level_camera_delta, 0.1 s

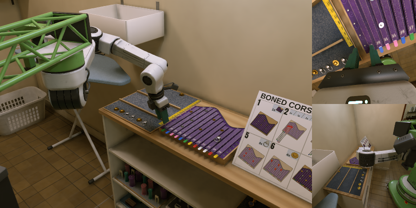R 12 677 1101, 19 97 12, 52 0 -85, 34. Base. Camera 752, -1 48 88, 100 3 0

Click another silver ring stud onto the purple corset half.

R452501523492486511500 B500500500
